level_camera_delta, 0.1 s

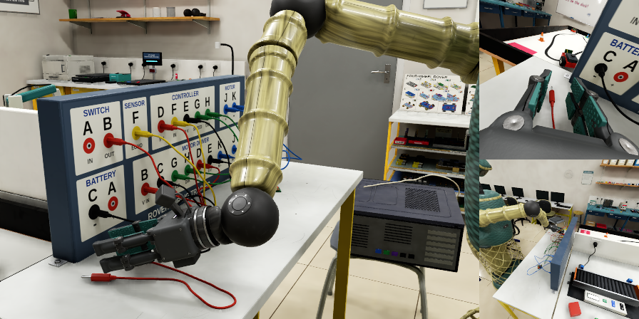R -196 323 659, -92 33 20, 21 0 98, 38. Camera 1233, 0 25 97, 100 -1 0

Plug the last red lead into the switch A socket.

R501503498500500500500
